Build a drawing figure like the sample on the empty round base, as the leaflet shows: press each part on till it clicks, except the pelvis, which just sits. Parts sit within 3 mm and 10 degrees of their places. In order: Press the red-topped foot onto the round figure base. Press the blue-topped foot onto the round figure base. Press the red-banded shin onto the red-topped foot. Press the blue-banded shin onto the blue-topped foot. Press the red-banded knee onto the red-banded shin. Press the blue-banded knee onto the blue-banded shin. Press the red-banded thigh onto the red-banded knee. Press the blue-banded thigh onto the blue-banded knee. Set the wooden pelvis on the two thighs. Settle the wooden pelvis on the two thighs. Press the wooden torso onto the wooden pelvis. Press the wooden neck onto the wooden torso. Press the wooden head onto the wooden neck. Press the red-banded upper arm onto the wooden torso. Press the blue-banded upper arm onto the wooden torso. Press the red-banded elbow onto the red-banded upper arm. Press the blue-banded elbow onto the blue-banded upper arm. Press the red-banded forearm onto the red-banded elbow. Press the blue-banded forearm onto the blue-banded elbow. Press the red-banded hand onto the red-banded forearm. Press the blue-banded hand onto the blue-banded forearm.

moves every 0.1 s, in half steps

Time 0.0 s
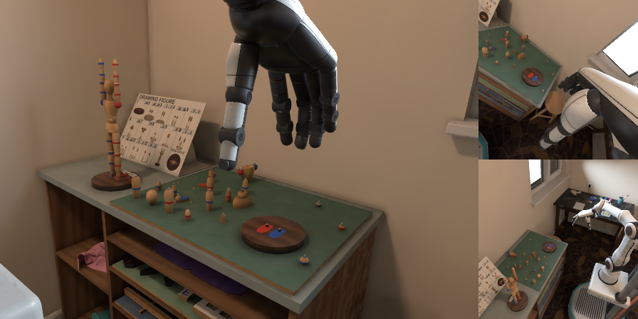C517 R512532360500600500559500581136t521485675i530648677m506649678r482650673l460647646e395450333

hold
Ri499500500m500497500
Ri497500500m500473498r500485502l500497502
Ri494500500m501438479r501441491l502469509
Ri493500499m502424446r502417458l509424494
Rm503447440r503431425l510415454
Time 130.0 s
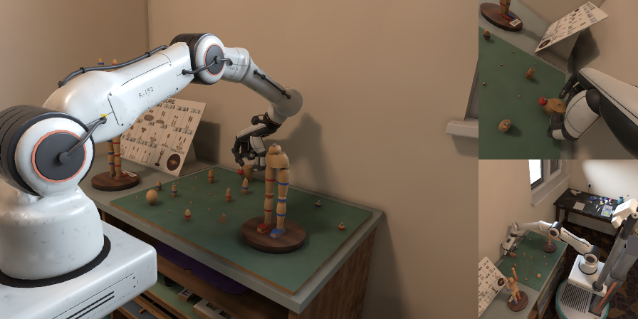C517 R514599533500600500436500577027t523533655i523600657m509562605r486557593l469556584e480505432

R499512496
hold
R500498498
Rt500505500i500497500
Rt501507500i501494500
hold
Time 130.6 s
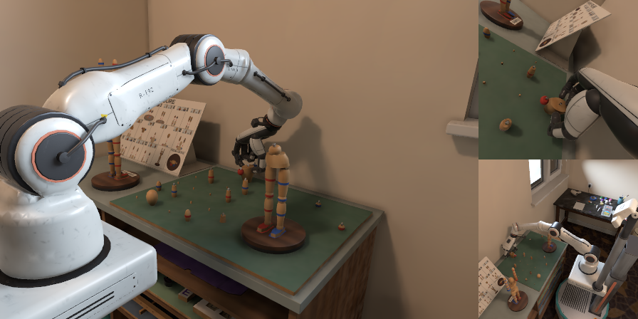C517 R514600533500600500436500577022t524537655i524597657m509562605r486557593l469556584e480505432

Ri501494500
Rt500497500i500499499
Rt500502499i501496498m500500499r500500499l501500499
Rt500507497i501492496m500499495r500500496l501501496
Rt501511496i502490496
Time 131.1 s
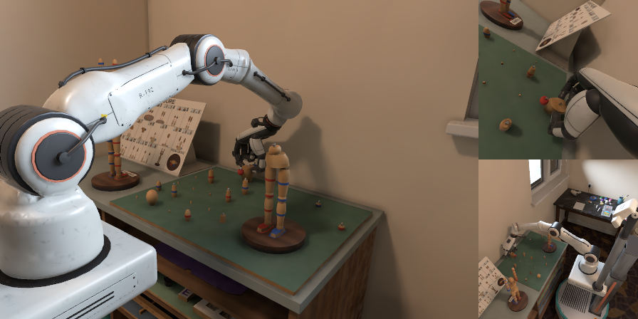C517 R514600533500600500436500577018t524538654i525593656m509562603r486558592l470556583e480505432

Ri501491497m500500495r500500496l501501496
R500492498t501511497i502489497m500500495r500500496l501501497
R500484498r500501496l501501497
R500474498t501512497i502489496m500500496r500501496l500501497
R498470498t501512496m500500496r500501496l500500497
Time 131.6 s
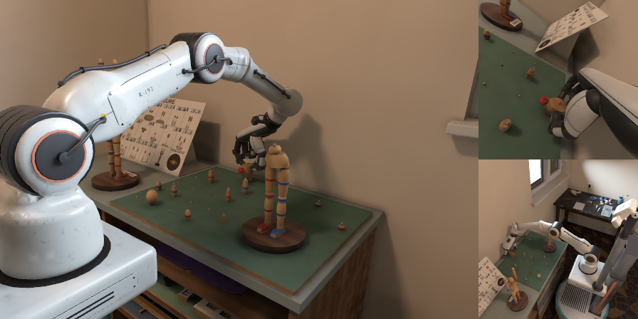C517 R514597533500600501436500577017t524538655i525593657m509561596r486558585l470558577e479504432

R498468498m500500496r500501496l500501497
R498472498m500501496r500501496l500501497
R500482498
R500492498m500502498r499502498l500500498
hold
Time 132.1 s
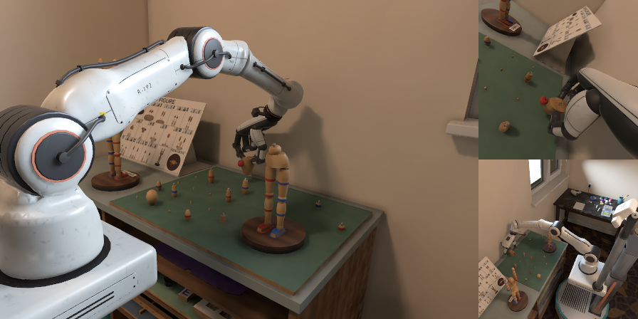C517 R514592533500600500436500577018t524539655i525593657m509563590r486560580l469559572e479502431

hold
R499476494500506500500
R500456486500512500500
R506444465502522500500
R510448441500530500500
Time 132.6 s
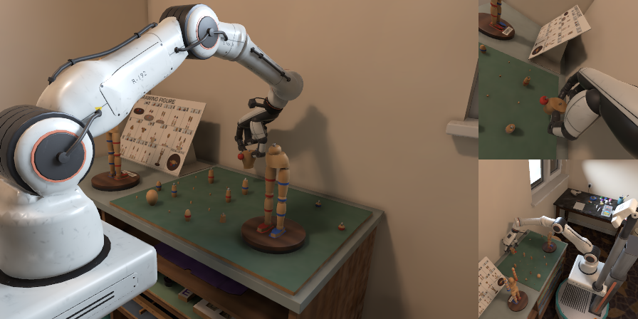C517 R515583528500600501446499584018t525539655i525593657m509563590r486561580l469559572e477492426

R510448427500534500500
R509452424500534500500
R511456423500532500500
R511456423498532502500
R511456423498534502500
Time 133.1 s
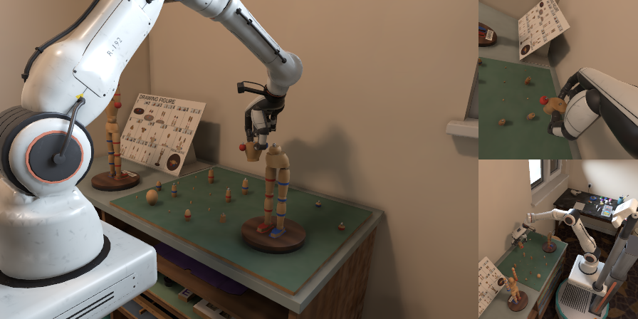C517 R518572509500600502473498596018t525539655i525593657m509563590r486561580l469559572e467469407

R509456422498534500500
R509456422498532500500
R511456423498532500500
R513456423498534500500
R511456423498534502500
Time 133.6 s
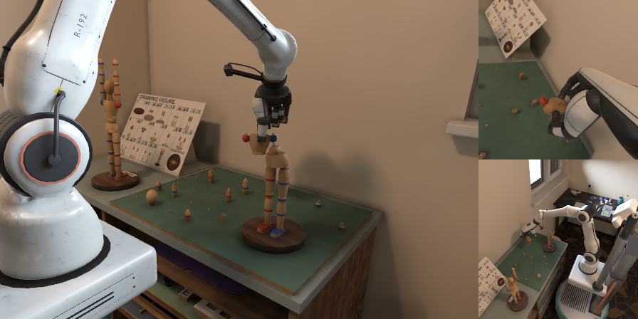C517 R521559486500600503510497599018t525539655i525593657m509563590r486561580l469559572e454456389

R511456425498532502500
R511456425498532500500
R511454425498534500500
R511454423496534499500
R511456423496532499500
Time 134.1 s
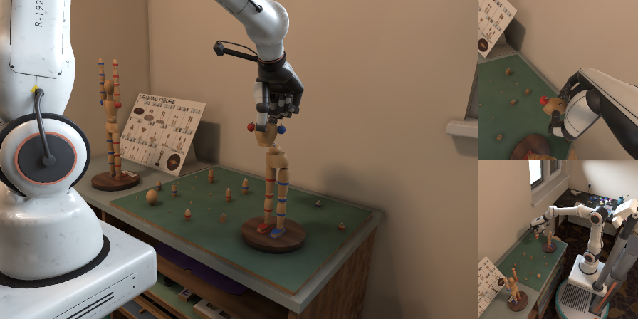C517 R523548465500600503541497591018t525539655i525593657m509563590r486561580l469559572e439450373

R513456423498534500500
R513456425498534500500
R513454425496532501500
R513454423496532501500
R513458425496534499500
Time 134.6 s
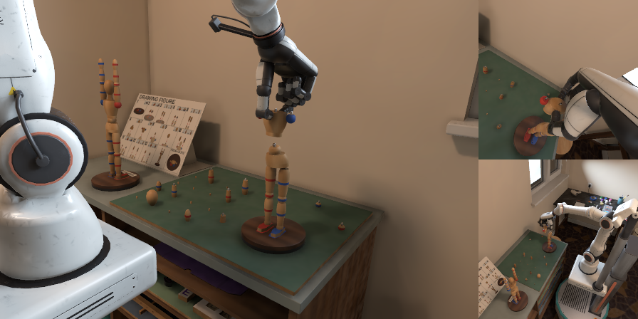C517 R526536444501600504568496573018t525539655i525593657m509563590r486561580l469559572e423450362

R512474431496532499500
R510492441496528499500
R506514463496518501500
R504526487
R502522498
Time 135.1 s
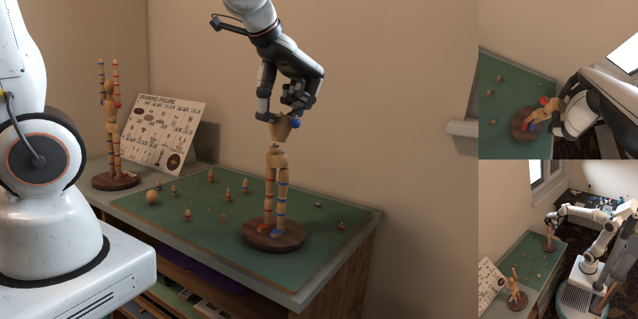C517 R528538433500600503580498560018t525539655i525593657m509563590r486561580l469559572e416451358

R502506502
hold
hold
hold
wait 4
R498502500
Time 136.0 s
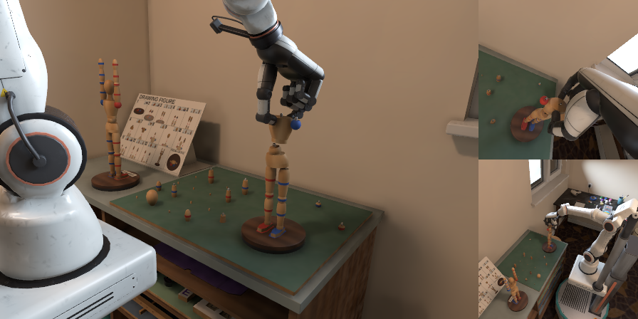C517 R528538433501600502580498560018t525539655i525593657m509563590r486561580l469559572e416451359

R498504502500498500500
R498504500
R500504500
R500506500
R500508500
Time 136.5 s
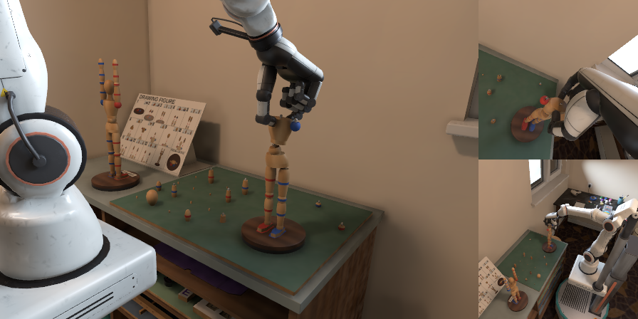C517 R528539434501600503579498561018t524539654i525593657m509563590r486561580l469559572e417451359

R498512498
R498514498
hold
hold
R498510500
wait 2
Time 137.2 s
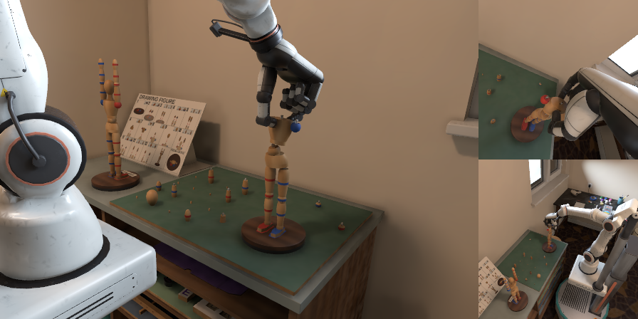C517 R528540434501600503579498561018t524539654i525593657m509563590r486561580l469559572e417451359

R498502500
R498494500
R498494498
hold
hold
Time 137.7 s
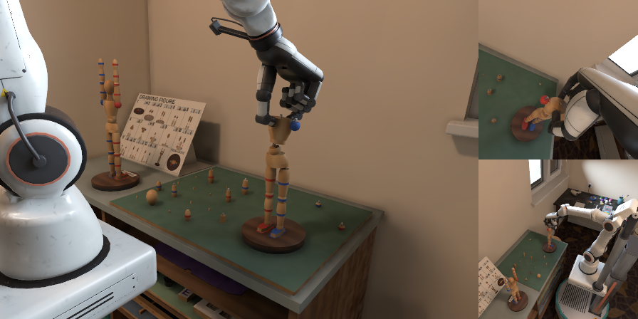C517 R528539434501600502579498561018t524539655i525593657m509563590r486561580l469559572e417451359

R500498500
R500498500500500498500
R496498499501496494500
R492498497503492492500
R494500497
R498504498
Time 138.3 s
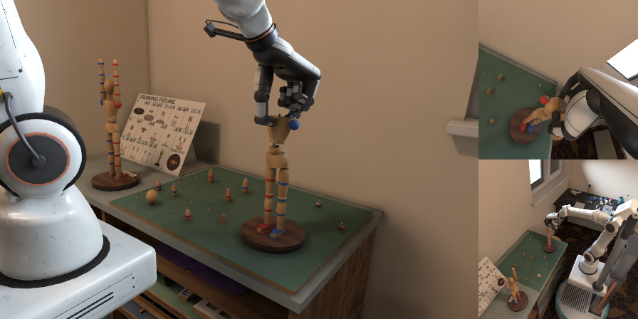C517 R527539433505600504577494563018t524539655i525593657m509563590r486561580l469559572e414451357

R500506500500500500500
R500506500
R500510498
R500512498
R498512500
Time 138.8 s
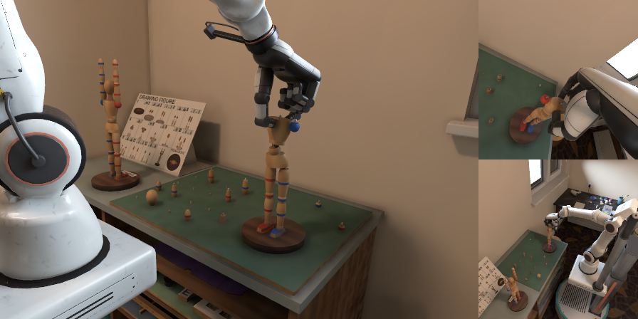C517 R527540433505600504577493564018t524539654i525593657m509563590r486561580l469559572e414451358

hold
hold
hold
R500502500
R500494500
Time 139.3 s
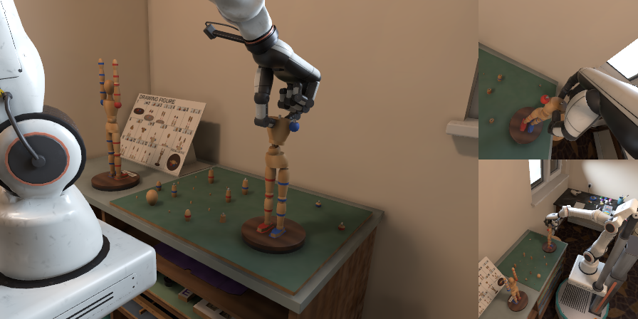C517 R527540433505600504577494564018t524539654i525593657m509563590r486561580l469559572e414451358

R500494500
hold
hold
hold
R500498498500498500500
R501496496500496500500
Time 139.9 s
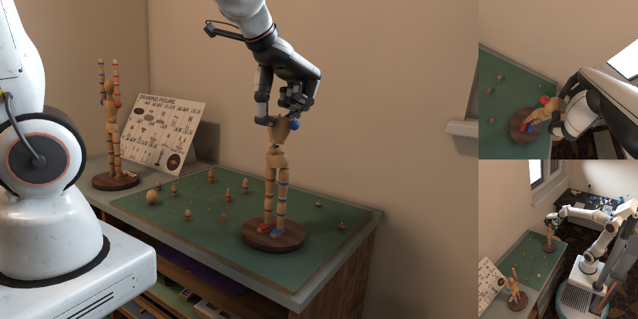C517 R527539433505600504577494564018t524539654i525593657m509563590r486561580l469559572e414451358

R500500498500496500500
R500502500
R500506498
R500506498
R500508500
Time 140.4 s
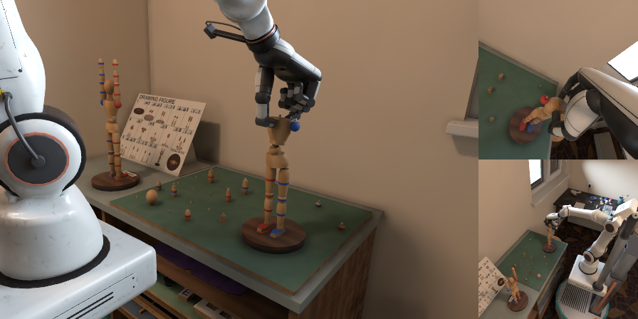C517 R527539433505600504575494565018t524539654i525593657m509563590r486561580l469559572e414451358

R500510500
R498510500
hold
hold
R498500500
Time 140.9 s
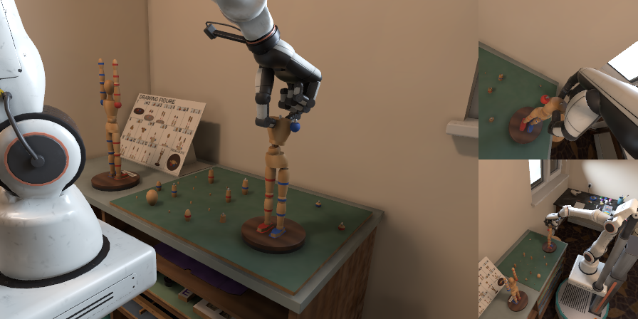C517 R527540433505600504575494565018t524539654i525593657m509563590r486561580l469559572e414451358

R498494500
R500494500
hold
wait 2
R498496498
R497496495498502500500
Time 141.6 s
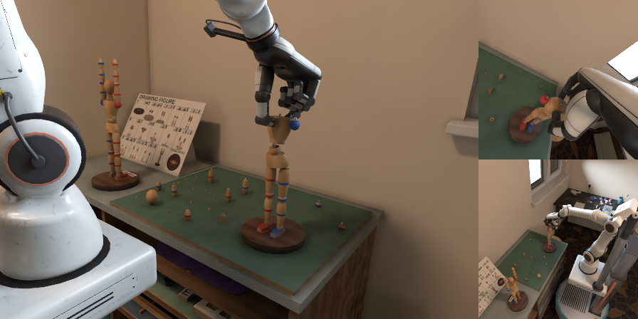C517 R527539433505600504575494565018t524539654i525593657m509563590r486561580l469559572e414451358

hold
R498504500
R500506500
R500508500
R500506500
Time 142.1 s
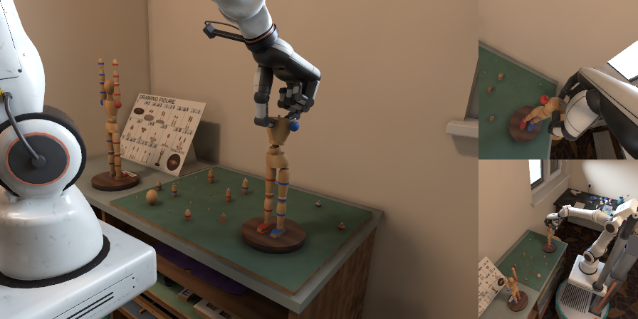C517 R527539432505600503576494565018t524539654i525593657m509563590r486561580l469559572e414451357

R498510500
hold
hold
hold
R500500500
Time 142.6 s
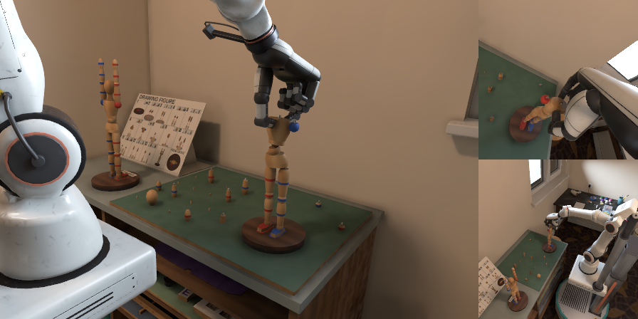C517 R527540432505600503576494565018t524539654i525593656m509563590r486561580l469559572e414451358

R500492500
R500492500
hold
hold
hold
R496498499
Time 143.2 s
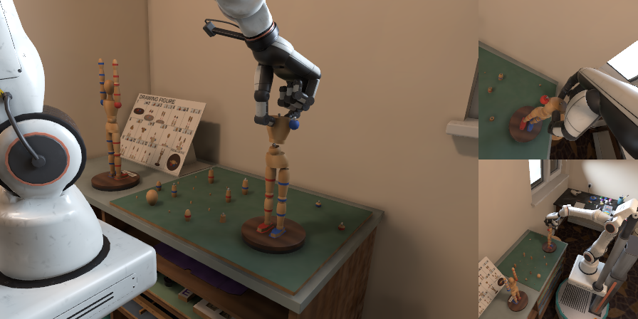C517 R527539432505600503576494565018t524539654i525593657m509563590r486561580l469559572e414451357

R492498501500502500500
R494500501t502512496m500501499r500501499
R498504500
R500506500
R500506500
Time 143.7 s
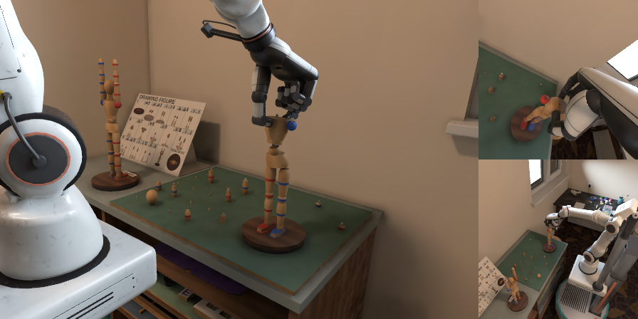C517 R526539433505600503577494564018t525539655i525593657m509564589r486561579l469559572e413452357

R500506500
R500508498
hold
R498508500
hold
hold
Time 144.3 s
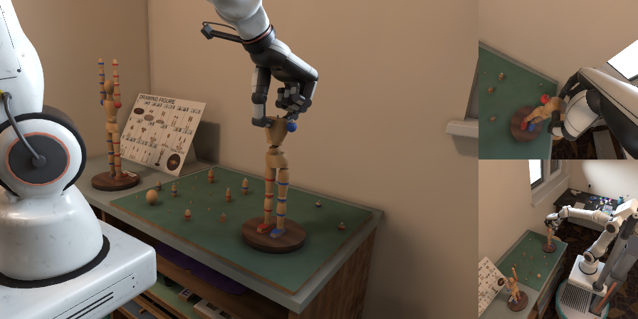C517 R526540433505600503577494564019t525539654i525593656m509564589r486561579l469559572e413451357

R500500500
R500494500
R500492500
R500494498
hold
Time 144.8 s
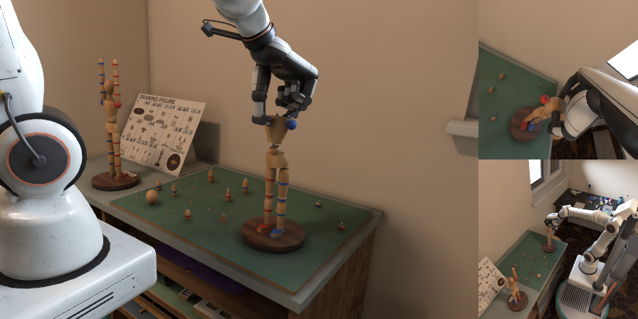C517 R526539433505600503577494564019t525539655i525593657m509564589r486561579l469559572e413452357

hold
R503498496
R505498495
R503500496
R500502498
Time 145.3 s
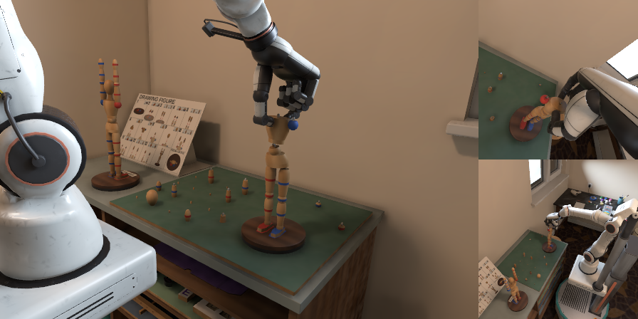C517 R526539432505600503577494564018t525539655i525593657m509564589r486561579l469559572e413452357

R500506500
R500506500
R500508500
R498510498
R498510500
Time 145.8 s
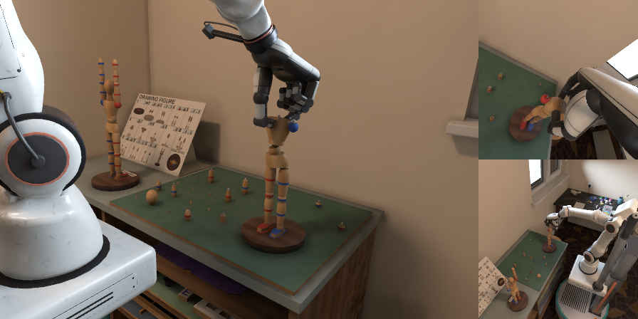C517 R526540432505600503577494564019t525539654i525593656m509564589r486561579l469559572e413451357

hold
hold
hold
R498500500
R498494500
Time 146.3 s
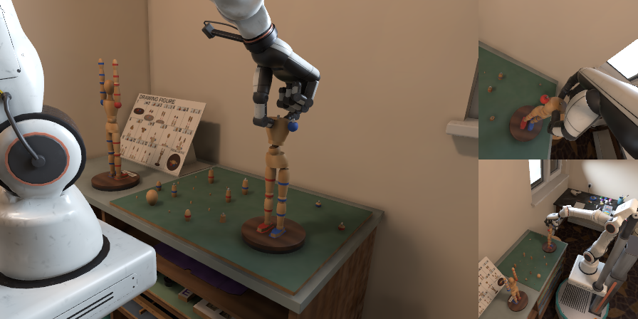C517 R526539432505600503577494564019t525539655i525593656m509564589r486561579l469559572e413451357

R500494500
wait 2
R500498498
hold
R502498498498500502500
R504498501
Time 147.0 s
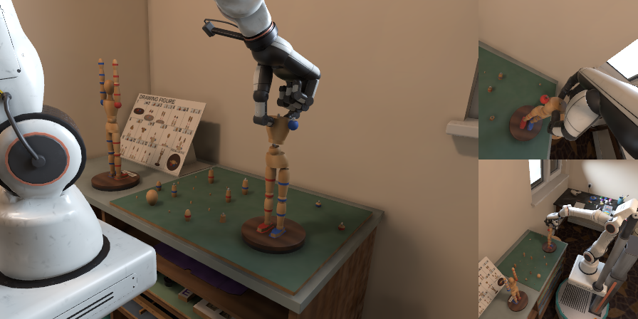C517 R526539432504600502577495564019t525539655i525593657m509564589r486561579l469559572e413451357

R504500501
hold
R500504500
R500506500
R500508500
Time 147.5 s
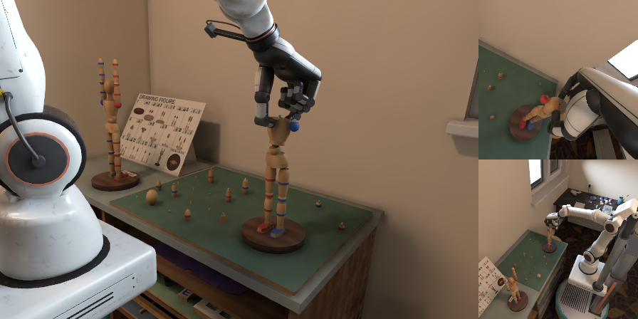C517 R527539432504600502577496564018t525539655i525593656m509564589r486561579l469559572e414451358

R498510498
hold
hold
hold
R500500500
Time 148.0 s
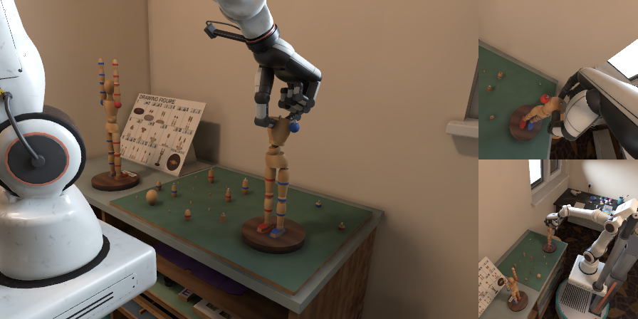C517 R527540432504600502577495564019t525539654i525593656m509564589r486561579l469559572e414451358

R500492500
hold
hold
hold
R494496501
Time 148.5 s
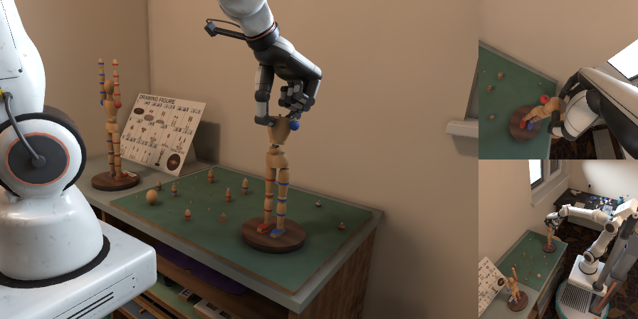C517 R527539432504600502577496564019t525539655i525593657m509564589r486561579l469559572e414451358

R490496500
R492498499498500500500
R498502500
R500506500
R500508500
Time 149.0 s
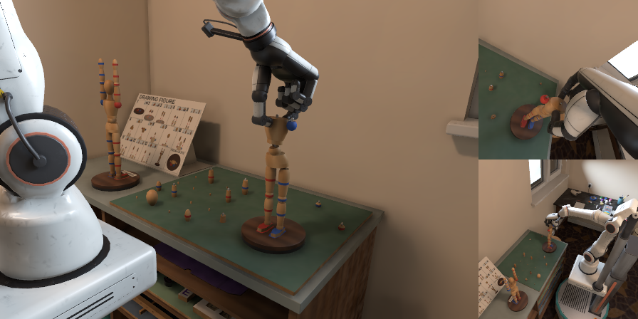C517 R526539432504600501577496564019t525539655i525593656m509564589r486561579l469559572e413451357

R500508498
R500508498
hold
R498508500
hold
hold
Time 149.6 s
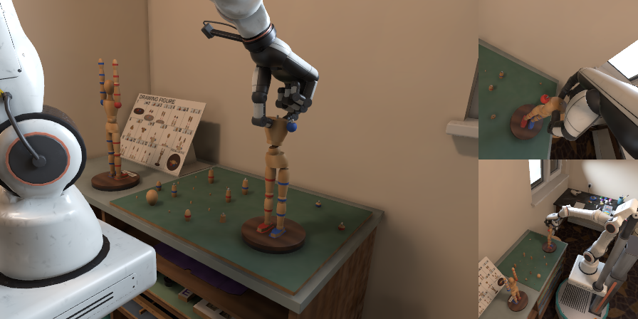C517 R526540432504600501577496564019t525539654i525593656m509564589r486561579l469559572e414451357

R500500500
R500492500500500502500
hold
hold
hold
R502496498500500498500
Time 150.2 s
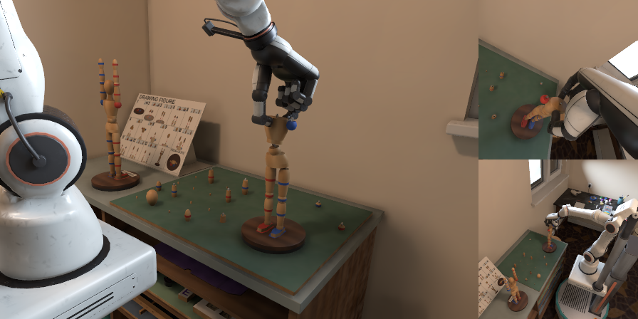C517 R525539432503600501577497564019t525539655i525593656m509564589r486561579l469559572e414451357

R505496497
R503498496502500498500
R500502498
R500506500
R500508500
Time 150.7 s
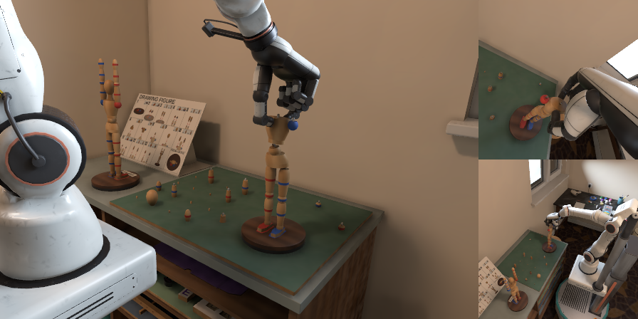C517 R526539432505600502577495564019t525539655i525593656m509564589r486561579l469559572e413451357

R500508500
R498508498
hold
Rt500511496
hold
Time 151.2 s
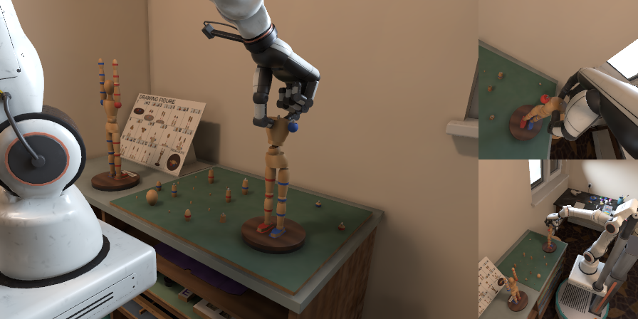C517 R526540432505600502577495564019t525539654i525593656m509564589r486561579l469559572e413451357

hold
R500498500
R500492500
R500492500
hold
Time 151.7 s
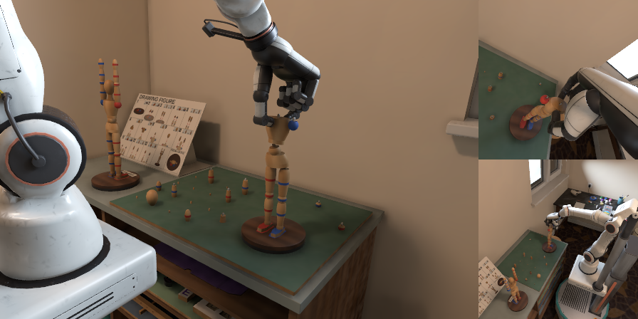C517 R526539432505600502577495564019t525539654i525593656m509564589r486561579l469559572e413452357

hold
hold
R499498506
R498498512
R499498508500498500500
R500498502
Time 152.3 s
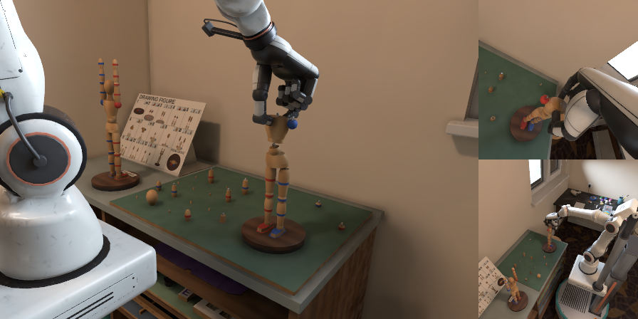C517 R526538433505600502576495565019t525539654i525593656m509564589r486561579l469559572e414451357

hold
hold
R503484509500498498500
R504474523500496498500
R506496548500490500500
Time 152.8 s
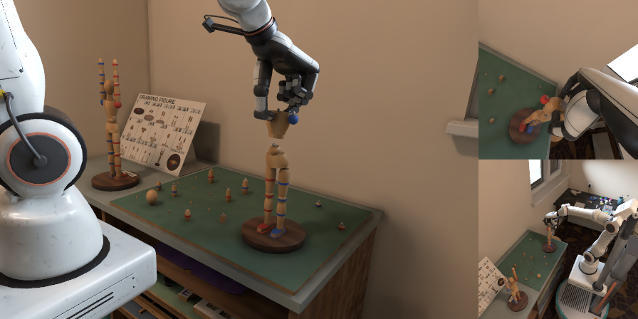C517 R527535436506600502575494566019t525539654i525593656m509564589r486561579l469559572e415451357

R508530570500486502500
R510550583502484500500
R512552585502484498500
R510554587502484500500
R510554587504484501500
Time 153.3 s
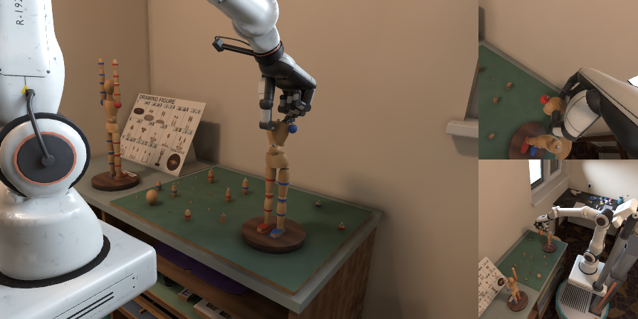C517 R530547457504600501565496576019t525539654i525593656m509564589r486561579l469559572e433449368

R512554587504484499500
R512552585504484499500
R510556585504484499500
R509558581504484499500
R508564574504484499500
